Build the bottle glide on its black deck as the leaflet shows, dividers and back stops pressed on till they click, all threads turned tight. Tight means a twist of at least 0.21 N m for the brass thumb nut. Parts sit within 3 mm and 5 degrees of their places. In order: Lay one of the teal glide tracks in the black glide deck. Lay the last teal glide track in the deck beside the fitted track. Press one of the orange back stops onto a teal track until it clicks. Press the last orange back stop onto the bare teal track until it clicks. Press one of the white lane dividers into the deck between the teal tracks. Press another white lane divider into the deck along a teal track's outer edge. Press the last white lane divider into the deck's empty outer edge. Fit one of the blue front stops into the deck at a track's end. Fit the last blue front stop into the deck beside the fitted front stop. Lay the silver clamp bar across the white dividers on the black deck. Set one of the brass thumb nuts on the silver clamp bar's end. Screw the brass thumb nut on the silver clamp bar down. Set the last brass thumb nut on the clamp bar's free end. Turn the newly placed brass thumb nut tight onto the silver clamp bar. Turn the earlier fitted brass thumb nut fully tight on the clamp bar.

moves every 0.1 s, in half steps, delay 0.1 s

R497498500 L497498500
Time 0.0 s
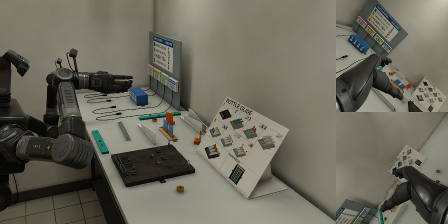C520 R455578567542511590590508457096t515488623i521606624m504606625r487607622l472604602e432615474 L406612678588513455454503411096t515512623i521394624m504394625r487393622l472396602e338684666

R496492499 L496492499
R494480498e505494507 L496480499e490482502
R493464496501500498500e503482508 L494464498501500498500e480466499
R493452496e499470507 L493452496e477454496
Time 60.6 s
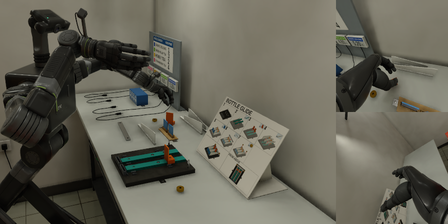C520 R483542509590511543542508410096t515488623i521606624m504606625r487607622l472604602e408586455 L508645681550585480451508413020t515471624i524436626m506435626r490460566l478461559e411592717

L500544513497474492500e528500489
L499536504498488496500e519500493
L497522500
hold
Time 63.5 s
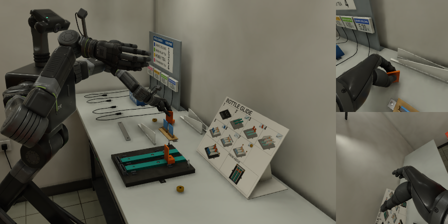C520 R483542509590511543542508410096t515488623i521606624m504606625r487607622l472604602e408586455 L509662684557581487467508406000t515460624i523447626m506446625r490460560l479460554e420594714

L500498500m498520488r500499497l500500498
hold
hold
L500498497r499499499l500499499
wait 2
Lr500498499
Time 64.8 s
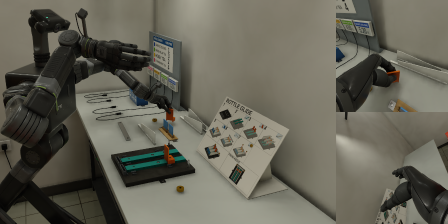C520 R483542509590511543542508410096t515488623i521606624m504606625r487607622l472604602e408586455 L509657684556581486465508407000t515460624i523447626m506446625r490457556l478459551e418594715

L496420468500512500500
L494422442500516500500
L492440417500518500500e522482493
L489464402500518500500e541480485
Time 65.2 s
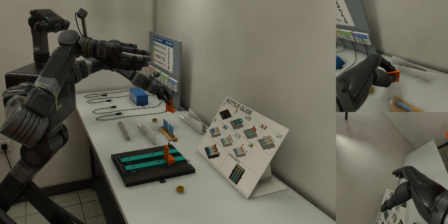C520 R483542509590511543542508410096t515488623i521606624m504606625r487607622l472604602e408586455 L508641675555581480456508411000t515460624i523447626m506446625r490457556l478459551e415592716

L490478392500520500500e552482476
L489484390500520500500e554480470
L489482390500520500500
L489482393500522500500
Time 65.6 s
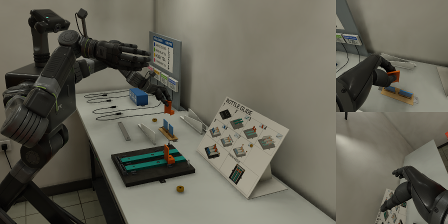C520 R483542509590511543542508410096t515488623i521606624m504606625r487607622l472604602e408586455 L506637653551581473444508418000t515460624i523447626m506446625r490457556l478459551e424588711

L489488390499522502500
L490492392499522502500e563486451
L489500390500522500500e566484441
L487504392498522499500e562486440
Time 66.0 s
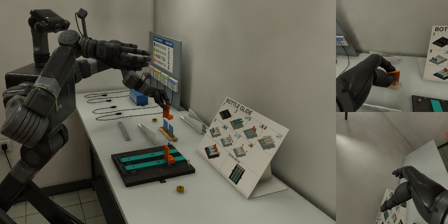C520 R483542509590511543542508410096t515488623i521606624m504606625r487607622l472604602e408586455 L504634630546582465432508427000t515460624i523447626m506446625r490457556l478459551e437585702

L487510389498522499500
L489512390499520502500
L487516392499520502500e558504420
L489514393500520500500e552500421
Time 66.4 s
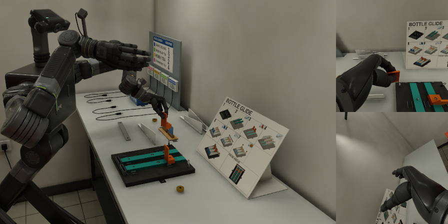C520 R483542508590511543542508410096t515488623i521606624m504606625r487607622l472604602e408586455 L501638604540582458421507439000t515460624i523447626m506446625r490457556l478459551e454584685

L489518396498518499500e547506417
L490524404498516499500
L491536427500514500500
L495542451500510500500
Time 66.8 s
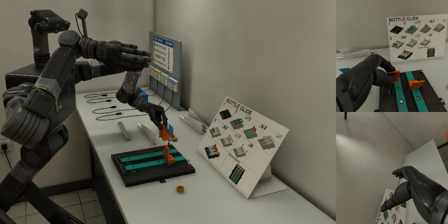C520 R483543508590511543542508410096t515488623i521606624m504606625r487607622l472604602e408586455 L499643584535582454414508449000t515460624i523447626m506446625r490457556l478459551e462586669

L494546476500506500500
L495536493498504499500e505520485
L497520500
L499506502t506460476m498520487
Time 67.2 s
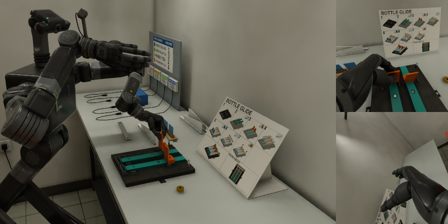C520 R483542508590511543542508410096t515488623i521606624m504606625r487607622l472604602e408586455 L499651580533581453413508452000t515460624i523447626m506446625r490457556l478459551e464591666

hold
hold
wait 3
L498496506
hold
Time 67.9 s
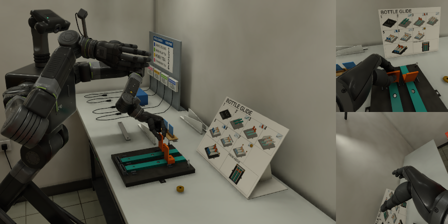C520 R483542508590511543542508410096t515488623i521606624m504606625r487607622l472604602e408586455 L499651580533581452413508452000t515460624i523447626m506446625r490457556l478459551e464591666

hold
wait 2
L497502503
L497504503
L496506505
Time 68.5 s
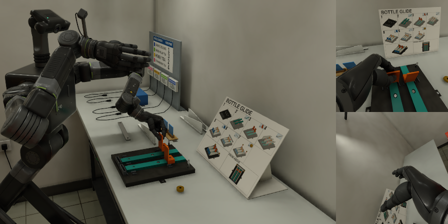C520 R483542508590511543542508410096t515488623i521606624m504606625r487607622l472604602e408586455 L498652581533581452413508452000t515460624i523447626m506446625r490457556l478459551e464591666

L497506503
L496508505
L496508502
L497508503
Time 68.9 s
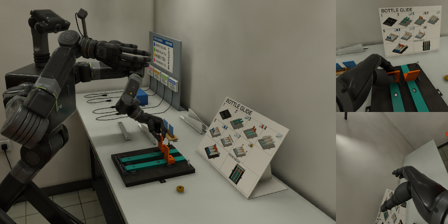C520 R483542508590511543542508410096t515488623i521606624m504606625r487607622l472604602e408586455 L498653581533581452413508452000t515460624i523447626m506446625r490457556l478459551e464592666

L497508503
L497508503
L499508502
L499510502
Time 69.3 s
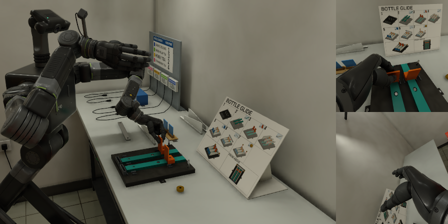C520 R483542508590511543542508410096t515488623i521606624m504606625r487607622l472604602e408586455 L498655581534581452413508452000t515460624i523447626m506446625r490457556l478459551e464594666

L497514503e499518502
L499516504e497526503
L503520505e496528507
L505522507
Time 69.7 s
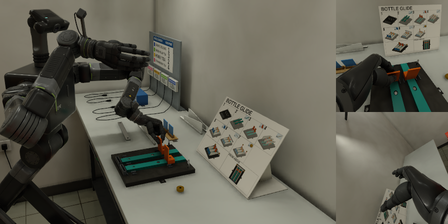C520 R482542508590510543542508410096t515488623i521606624m504606625r487607622l472604602e408586455 L497656581534581452413508452000t515460624i523448625m506447624r490457556l478459551e463596666

L506526508t507459474
L506530508
L507528504
L502522507
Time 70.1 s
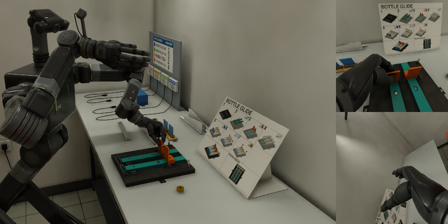C520 R483542508590511543542508410096t515488623i521606624m504606625r487607622l472604602e408586455 L498658581534581451412508452000t515460624i523448625m506447624r490457556l478459551e463599667

L501524508
L502526510
hold
hold
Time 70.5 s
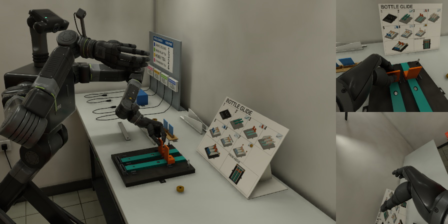C520 R482542508590510543542508410096t515488623i521606624m504606625r487607622l472604602e408586455 L498658581534580451412509452000t516460624i523447625m506447624r490457556l478459551e463600667

L500514506t504468483i496517492m499515492
L499506504t501488496i499506498m499505498
L497500503t500501500i500499500m501500500
L496496502t501501500m502499500
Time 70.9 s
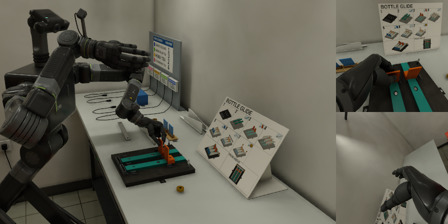C520 R483542508590511543542508410096t515488623i521606624m504606625r487607622l472604602e408586455 L498658581534581452413508452000t516461624i524447626m505446625r490457556l478459551e463600667

L496492502t500501499i499498499m501499499
L497486500t500501499i499498499m500498499
L497472500t500505500i500493500m500495500r500501501l500501501e501480498
L497458503t499509500i500491500m500491500r500501502l500501504e500468503
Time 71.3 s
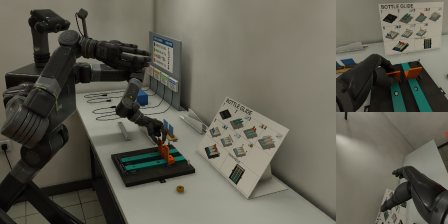C520 R483542508590511543542508410096t515488623i521606624m504606625r487607622l472604602e408586455 L498657581533581452413508452005t516464623i523444625m506443624r490457556l478459551e463599667

L502444513506500502500t499507501m500493501r500502506l500501503
L512436526513500506500r500501504l501501506
L524442549519502511500r500503504
L533454573524502512500r500502503l501501504e477450546
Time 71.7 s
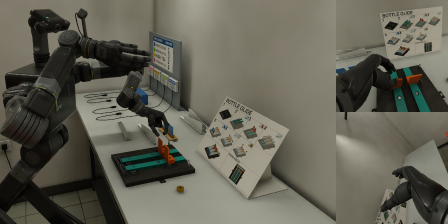C520 R483542508590511543542508410096t515488623i521606624m504606625r487607622l472604602e408586455 L500644586530586459412508453021t515471624i523436625m506436625r490459561l479460557e461588671

L541468588528502513500t500499500r500501503l500500502e474454546
L544476593530502515500e472460542
L544480593531500516500r500500502l500500501e476466535
L541486590532500514500r500499502e481476526
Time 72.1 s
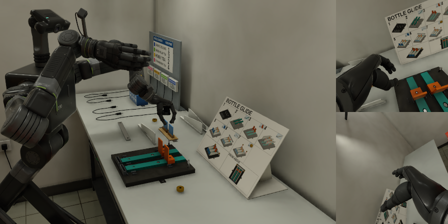C520 R483542508590511543542508410096t515488623i521606624m504606625r487607622l472604602e408586455 L508640603521594475411508455020t515471624i523436625m506436625r490461564l479461559e457581678

L542484589534502513500e483476520
L541486588534502516500
L542488586534502516500
L541494585532502514500
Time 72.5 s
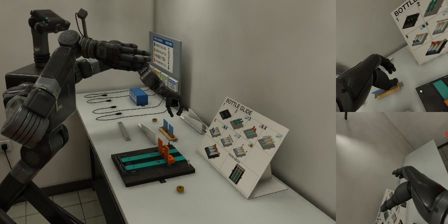C520 R483542508590511543542508410096t515488623i521606624m504606625r487607622l472604602e408586455 L516637622510599498410508458020t515470624i523436625m506436625r490460566l479461560e453577683

L541498585534500513500
L539504586534500513500e503488490
L541508585534502513500e506490487
L539510586534502513500
